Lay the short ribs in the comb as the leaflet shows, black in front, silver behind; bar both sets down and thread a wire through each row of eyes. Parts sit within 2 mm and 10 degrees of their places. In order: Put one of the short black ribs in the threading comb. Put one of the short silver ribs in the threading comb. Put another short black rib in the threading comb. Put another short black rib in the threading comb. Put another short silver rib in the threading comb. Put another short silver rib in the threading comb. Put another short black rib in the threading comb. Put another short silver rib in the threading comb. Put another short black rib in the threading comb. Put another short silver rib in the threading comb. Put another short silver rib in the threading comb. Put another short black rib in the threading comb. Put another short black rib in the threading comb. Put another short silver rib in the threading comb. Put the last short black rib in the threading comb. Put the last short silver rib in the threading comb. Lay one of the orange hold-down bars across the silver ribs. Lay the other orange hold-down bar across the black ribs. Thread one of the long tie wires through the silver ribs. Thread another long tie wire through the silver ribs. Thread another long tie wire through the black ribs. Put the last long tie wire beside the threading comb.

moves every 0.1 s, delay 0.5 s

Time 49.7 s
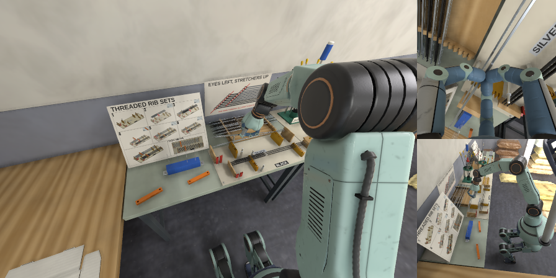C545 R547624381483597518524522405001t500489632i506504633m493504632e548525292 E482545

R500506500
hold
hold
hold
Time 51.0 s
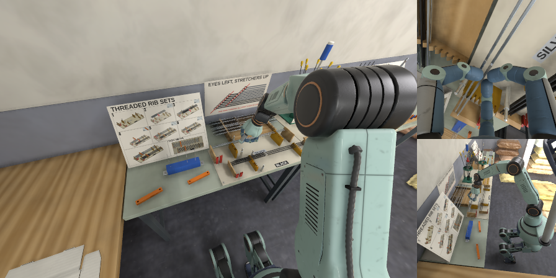C545 R547633380479596516523521405011t500485632i510506632m489507632e550528296 E482545

R503481494
R501483511502500499500
R499491532503499497500
R501503545504498496500
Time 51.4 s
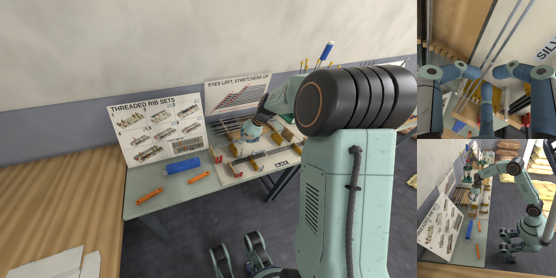C545 R547633380479596516523521405020t500482633i516509633m485509633e550528296 E482545

R504512549506498495500
R505516549507499494500
R505518548507499494500
R504522536505499495500
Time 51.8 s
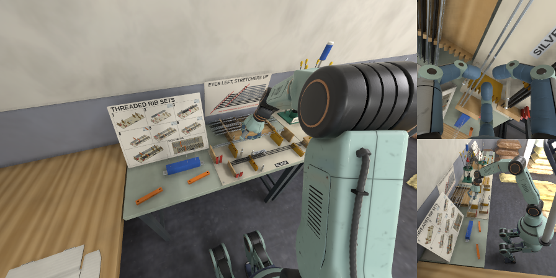C545 R548626383480596518523522405020t500482633i516509633m485509633e550526294 E482545

R503526522504499497500
R501522510
R501516503
R500508500
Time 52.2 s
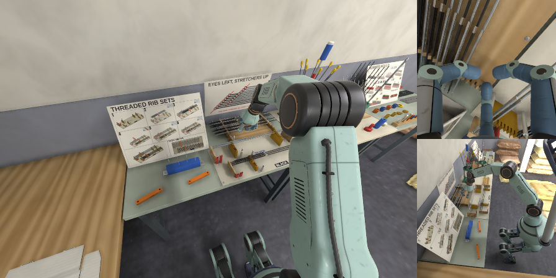C545 R550631404487596524527527408020t500482633i516509633m485509633e550537307 E482545

hold
hold
hold
Rt500505501i495497500m504497500
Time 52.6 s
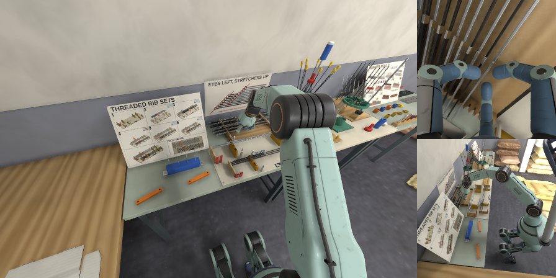C545 R551640412490595528530530409020t500482633i516509633m485509633e550547315 E482545

hold
Rm504497500
Rt500504501i495497500m505498500
Rt500503501i495497500m505498500
Rt500498501m505498500
